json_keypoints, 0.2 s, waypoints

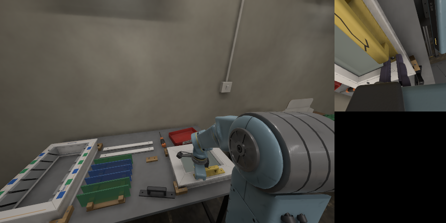R 374 -61 62, 1 0 -100, -94 34 -1, 12. Camera 30 165 557, 90 -20 -40, -22 -98 0
{"arm": {"points": [373.3, -60.4, 181.6, 389.4, -66.2, 61.7, 359.1, -55.4, 61.5]}}

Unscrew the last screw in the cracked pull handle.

{"arm": {"points": [372.4, -64.0, 181.6, 385.0, -75.1, 61.7, 362.1, -52.5, 61.5]}}
